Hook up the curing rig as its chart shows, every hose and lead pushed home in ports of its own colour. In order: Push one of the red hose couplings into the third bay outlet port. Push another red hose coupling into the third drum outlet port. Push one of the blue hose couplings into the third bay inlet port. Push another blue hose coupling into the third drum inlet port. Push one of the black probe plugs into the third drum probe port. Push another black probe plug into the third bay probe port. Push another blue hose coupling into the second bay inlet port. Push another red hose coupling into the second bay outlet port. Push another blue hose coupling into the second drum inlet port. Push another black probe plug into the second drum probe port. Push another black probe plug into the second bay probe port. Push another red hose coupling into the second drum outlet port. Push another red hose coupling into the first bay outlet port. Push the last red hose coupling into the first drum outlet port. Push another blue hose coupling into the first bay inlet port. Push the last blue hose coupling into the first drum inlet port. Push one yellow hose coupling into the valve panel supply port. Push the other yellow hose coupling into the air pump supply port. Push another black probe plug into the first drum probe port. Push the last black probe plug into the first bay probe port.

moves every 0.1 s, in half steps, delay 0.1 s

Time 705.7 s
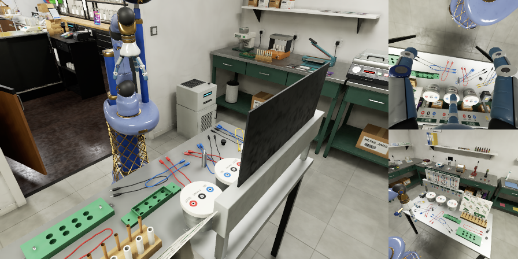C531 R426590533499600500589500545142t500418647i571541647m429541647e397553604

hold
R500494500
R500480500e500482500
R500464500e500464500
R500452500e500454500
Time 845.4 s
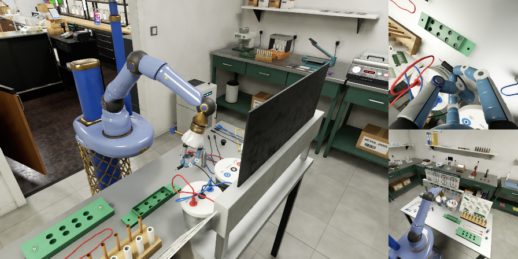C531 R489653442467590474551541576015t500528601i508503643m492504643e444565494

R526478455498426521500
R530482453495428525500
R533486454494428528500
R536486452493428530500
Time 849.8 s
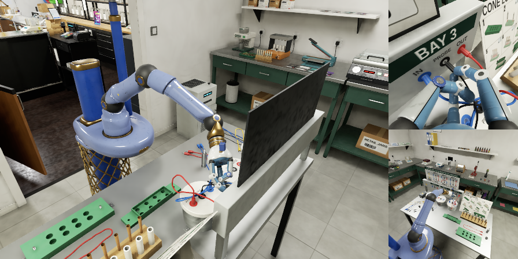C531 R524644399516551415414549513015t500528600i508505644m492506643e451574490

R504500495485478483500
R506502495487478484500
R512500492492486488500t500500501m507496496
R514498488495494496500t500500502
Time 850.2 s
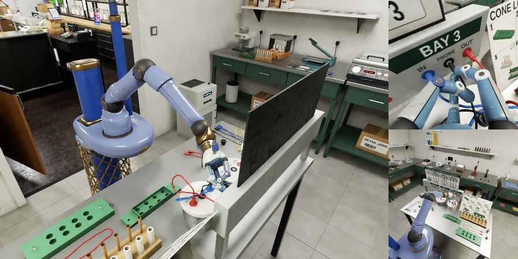C531 R524644399534540415419559496017t500528600i508506644m492507644e449571491

R519496488i493496496m507495496
R519494488i493494496
R515492490
R510492493
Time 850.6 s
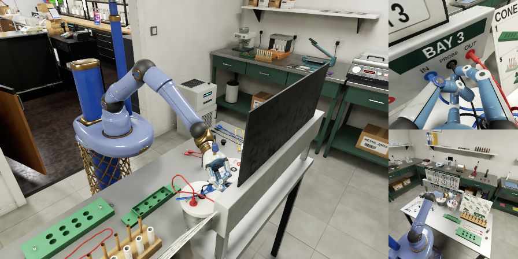C531 R526643399534539415420559495019t500528602i508509644m491510644e450572491

R503498496
R494502501
R490502503
R488502506t500500499i492497496m507496496
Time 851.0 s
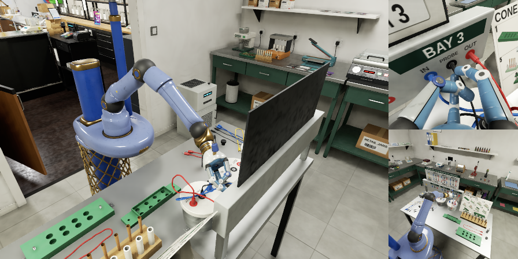C531 R525643399535539415420559494016t500528602i508504644m491506644e449571491

Ri491498495m509497495
Rt500500501m507498496
Rt500500501
hold
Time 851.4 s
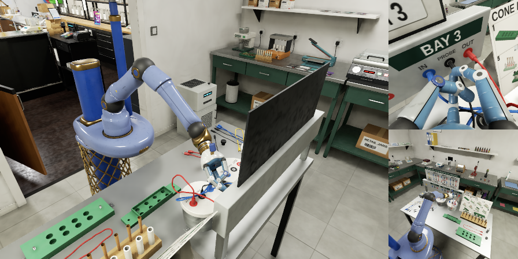C531 R524644400535539415420560494011t500528602i505502642m494504642e449571491

Rt500499498
Rt500499497
Ri510507505m492505504
hold
hold
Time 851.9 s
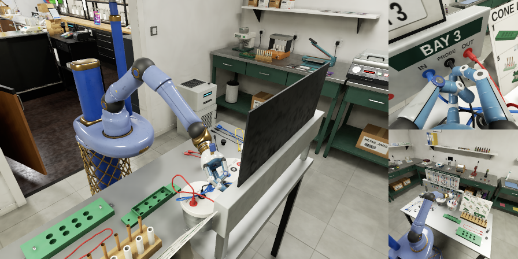C531 R524644400535539415420560494019t500527600i511506645m489506645e449571491

Rt500500501m496502502
Rt500501502
hold
Rt500501502
Rt500500501
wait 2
R490494519
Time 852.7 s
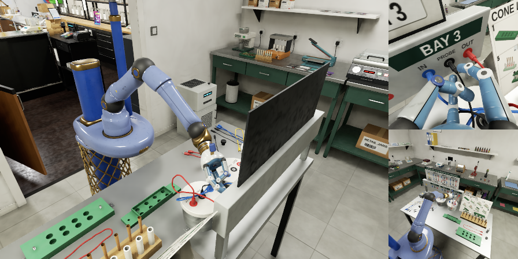C531 R524644399535539415420560494025t500528602i515508647m486508647e449571491

R481488537504502498500
R471484553519510484500
R467488558535520468500
R465492554546528458500
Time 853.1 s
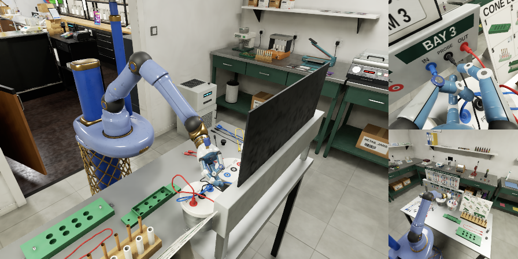C531 R519642409534545417427568507025t500528602i515509647m485508647e443563496

R468496548550536456500
R471498540552540457500
R476500537552542457500e463478499
R474500533553546459500
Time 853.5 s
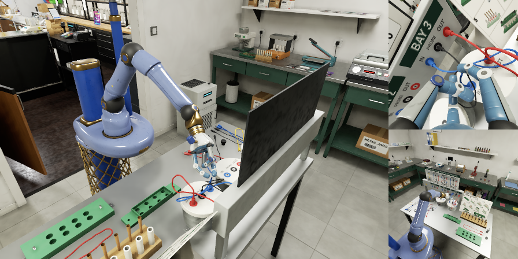C531 R512641419530562427458577548025t500528602i515509647m485508647e436557499

R475502531552550462500
R479502529551552464500
R479502529548554466500
R478502527547558469500
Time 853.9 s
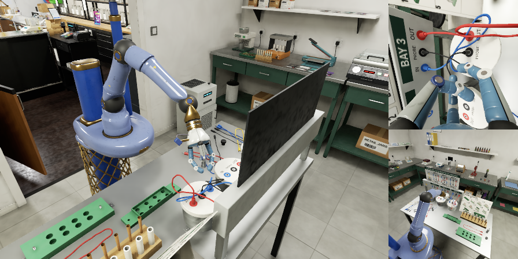C531 R508642424525576440496563578025t500528602i515509647m485508647e431555498

R480504526547560473500
R482504525546562476500
R481504523545564479500
R479504524543566482500
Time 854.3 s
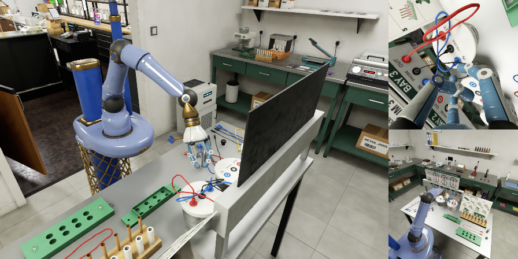C531 R503643431517589458548530583025t500528602i515509647m485508647e428555495

R479506524542568485500
R481506523539570489500
R481504523538572491500
R481506523537572497500
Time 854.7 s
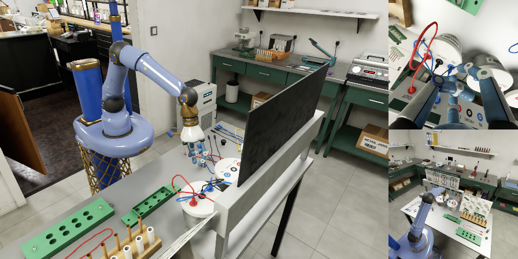C531 R498645437509597477584505554025t500528602i515509647m485508647e428556493

R481506523536572500500
R479506524533572503500
R479506524532572506500
R479508524531572511500
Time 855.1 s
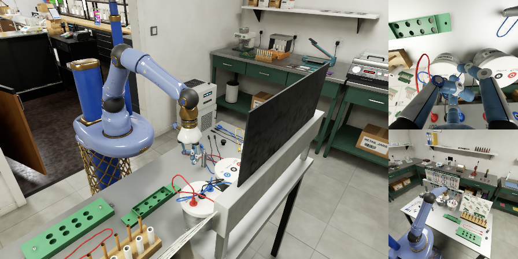C531 R494646443501600498600499505025t500528603i515509647m485508647e431559491

R477508525528572515500
R476510528525572518500
R476508528524572521500
R475510531524570526500
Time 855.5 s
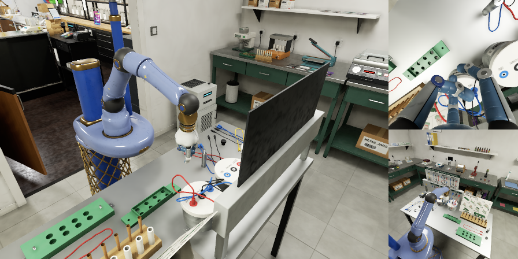C531 R489648449493598517588514455025t500528602i515509647m485508647e434562488

R472512533524570528500
R469512536521568532500
R467512542517564534500
R465512545514552531500
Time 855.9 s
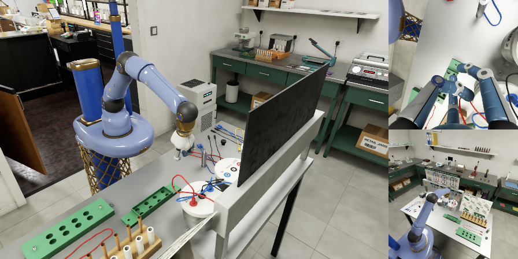C531 R483650457486592536552538424025t500528602i515509647m485508647e436564487

R465512545510538524500
R474506536506520512500
R484504526
R492502515
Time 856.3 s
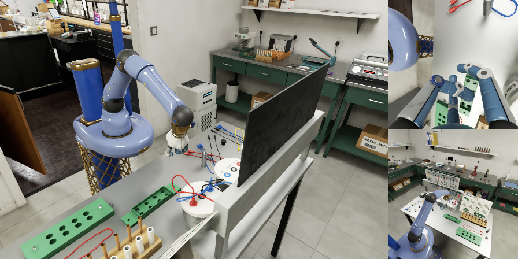C531 R477652465483588543533547418025t500528602i515509647m485508647e435562490

R495500507
hold
R498500501
hold
hold
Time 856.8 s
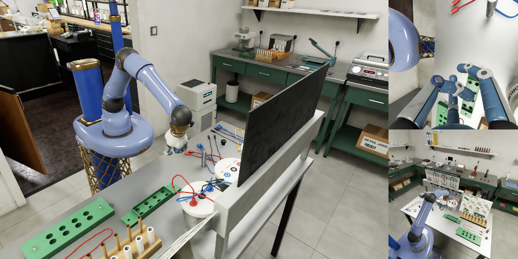C531 R476652466483588544533547418025t500528602i515509647m485508647e434561490

hold
hold
hold
B500504500
B500512500
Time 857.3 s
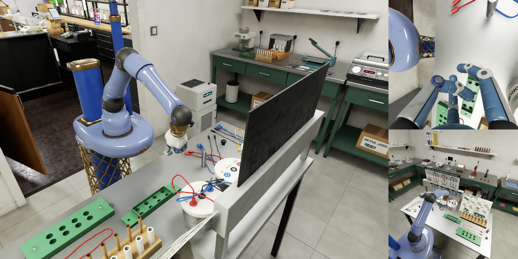C531 R476652466483588544533547418025t500528602i515509647m485508647e434561490

B500521500
B500529500
B500536500
B499543500
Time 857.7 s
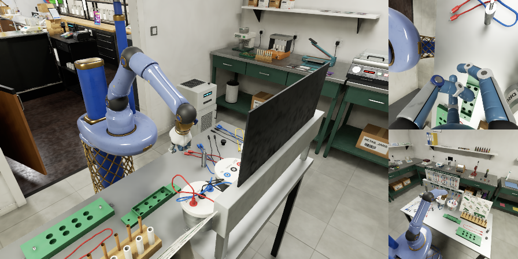C531 R483652473483588544533547418025t500528602i515509647m485508647e442561499

B499548501
B499552501
B500553500
B500554500
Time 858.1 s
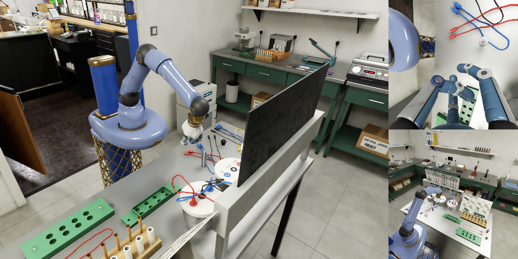C531 R496652488483588544533547418025t500528602i515509647m485508647e456561514

B500554500
B499551500
B499547500
B499542501
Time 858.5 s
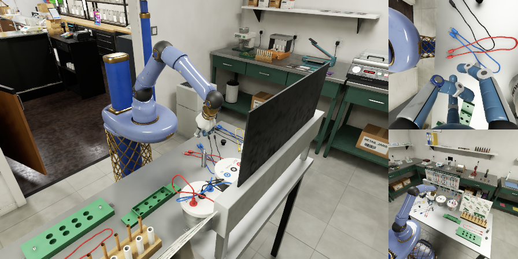C531 R511652505483588544533547418025t500528602i515509647m485508647e470561530

B500535500
B500527500
B500519500
B500510500
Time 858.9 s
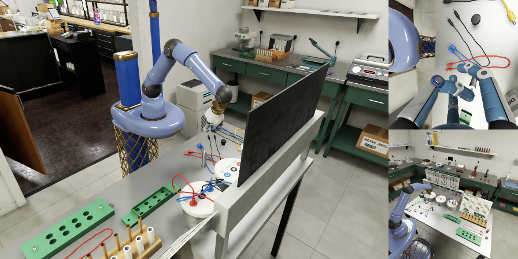C531 R520652514483588543533547418025t500528602i515509647m485508647e477561538

hold
R499500498
hold
hold
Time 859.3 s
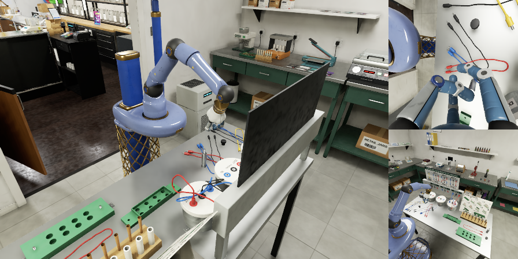C531 R521652516483588544533547418025t500528602i515509647m485508647e479561539

hold
R500502500
R498514501
R495532503
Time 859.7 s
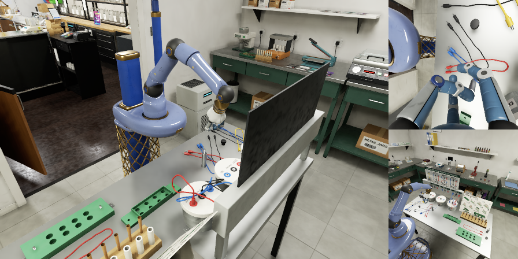C531 R521652516483588544533547418025t500528602i515509647m485508647e479561539

R484552508500502500500
R472564515
R464570521500504500500
R462570522500506500500
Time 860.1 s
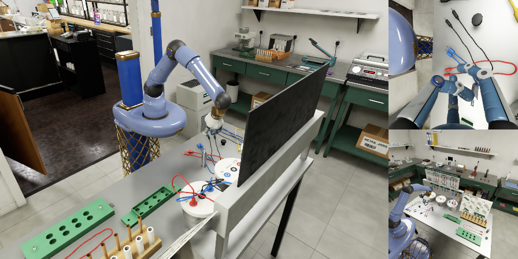C531 R517664518483588544533547418025t500528602i515509647m485508647e479562538

R470566520498506501500
R481558515
R491540509
R497524504
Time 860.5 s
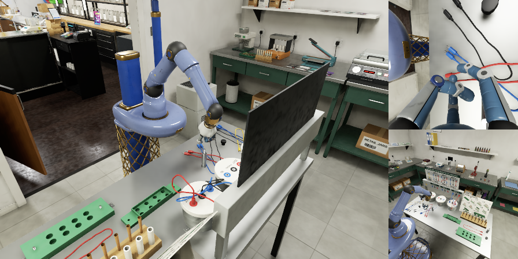C531 R512677522484588544530547417025t500528602i515509647m485508647e480565535

R499512503
R500506500
R500502500
hold
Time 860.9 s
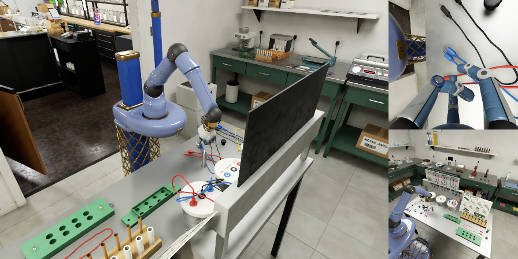C531 R511679522484588544530547417025t500528602i515509647m485508647e481565535

hold
hold
hold
R491514509500502500500
R484528517500504500500
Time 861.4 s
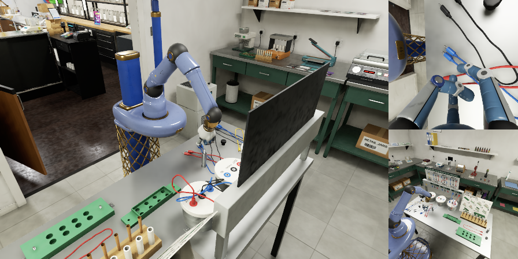C531 R511679522484588544530547417025t500528602i515509647m485508647e481565535

R481536519500504500500
R482534518500504500500
R489530513
R496524505
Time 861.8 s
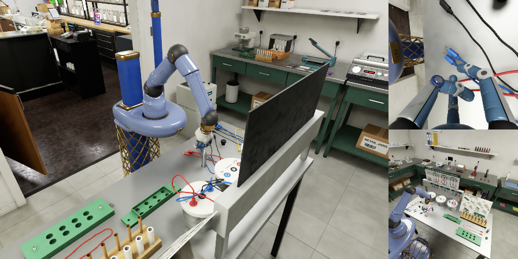C531 R508687527485588545527547416025t500528602i515509647m485508647e481567533

R498520501
R500514500
R500508500
R500504500
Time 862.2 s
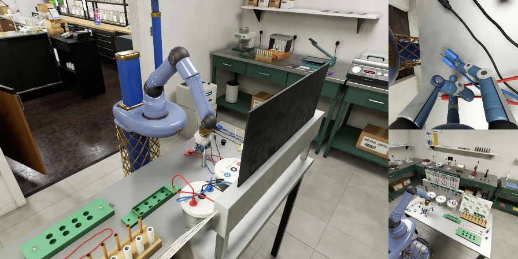C531 R507690527485588545527547416025t500528603i515509647m485508647e482569532

R505502504
R509500509
R510500511
R509500509
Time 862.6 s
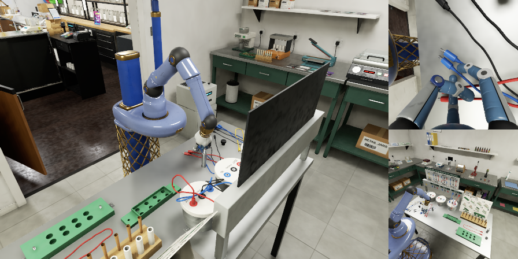C531 R508691528485588545527547416025t500528602i515508646m485508647e483569532

R505500506
hold
R495500503
R488500504
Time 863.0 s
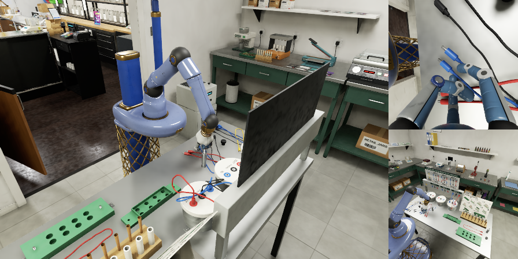C531 R510691529485588545527547416025t500528602i515509646m485508647e483569533

R490504503
R496506502
hold
R500504500m499502501
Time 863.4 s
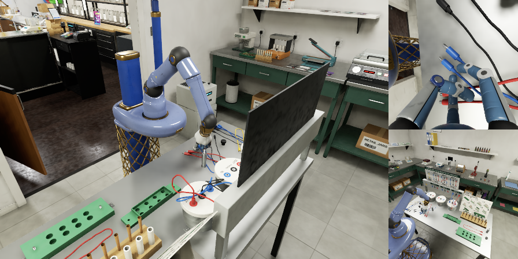C531 R508691529485588545527547416025t500528602i515508646m485507646e483568533

Ri501502501m499504501
Ri501503502m499505501
Ri502505502m498507501
R500506500i502506502m498508502
R500508500i502507502m497508502
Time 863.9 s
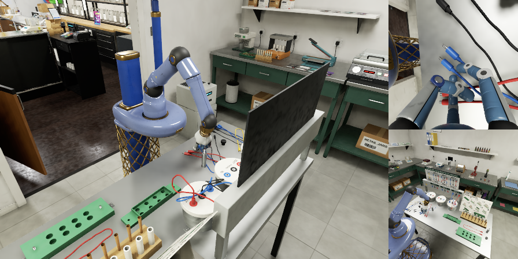C531 R508691529485588545527547416025t500528602i514508646m486508646e483569533

hold
Ri501502500m499500501
Ri501502501m499501502
Ri502504502m498501503
R499506503i502506502m497503503
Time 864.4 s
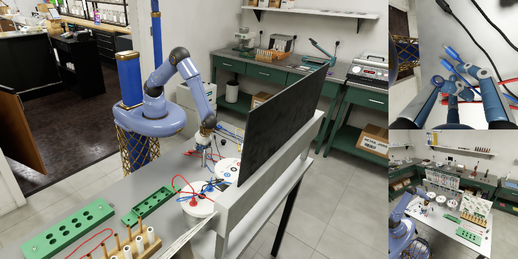C531 R508691529485588545527547416023t500528602i515506646m486506646e483569533

Ri503508503m496506504
R499504503i503510503m494509504
R498492505
R498482505
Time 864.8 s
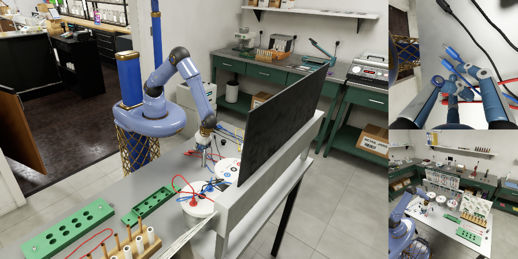C531 R508690530485588545527547416027t500528603i515511647m486510648e483568533

R497484504i500497499m499499498
R499490503
R498490505i498494498m503496497
R497488508m501499500
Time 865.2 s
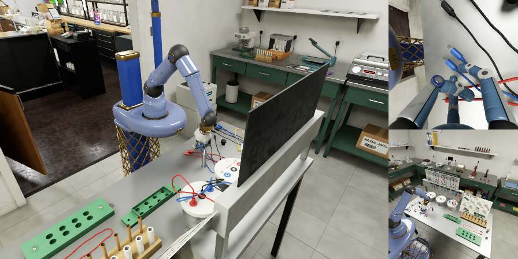C531 R508688530485588545527547416026t500528602i515509647m485509646e482566535

R497498506
R500512500
R501518497
R503514496
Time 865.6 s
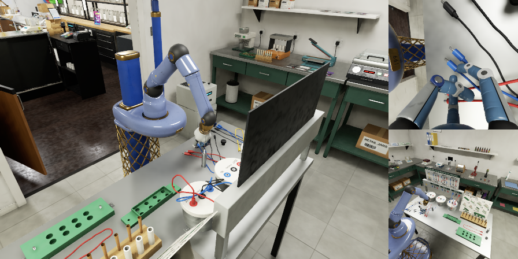C531 R507689531485588545527547416026t500528602i515508646m485509647e482566535

R501508497
hold
hold
hold
Ri492495499m508495500
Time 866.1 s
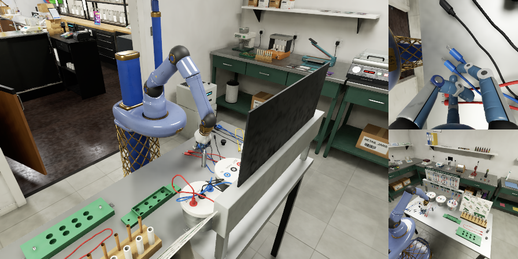C531 R508690531485588545527547416026t500528602i515508646m485509647e483567534

Ri485491491m515491491
Ri485492491m515491491
Ri485492490m515492490
Ri484495490m516495490
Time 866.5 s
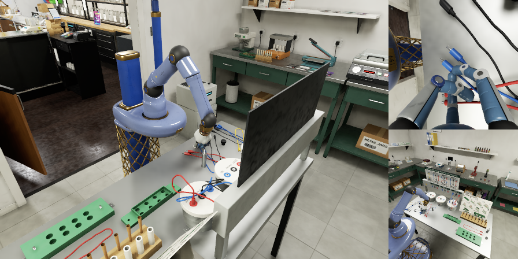C531 R508690531485588545527547416013t500528603i508501643m493500643e483567534

Ri484496490m517498489
Rt500500498i484498490m518500489
Rt500500497
hold
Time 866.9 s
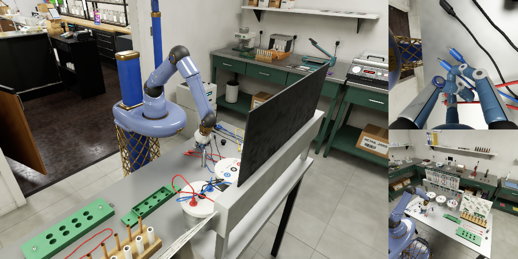C531 R508690531485588545527547416012t500528601i508500642m493500642e483567534

hold
hold
R500508500
R500514500
R500512500
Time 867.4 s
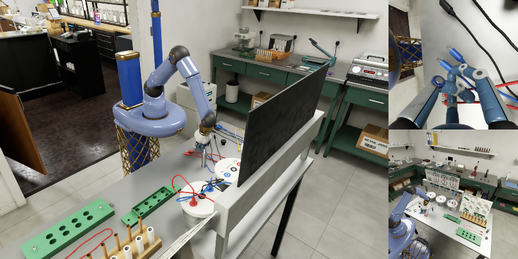C531 R508691531485588545527547416012t500528599i508500642m493500642e483568533

hold
hold
hold
Ri504503500m496504501
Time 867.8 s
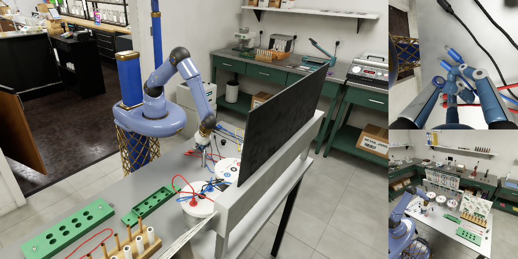C531 R508692531485588545527547416012t500528600i508500642m493500642e483569533

Ri507504500m491505502
Ri507504500m491505501
Rt500500501i509505500m490505501
Ri504504502m495504502
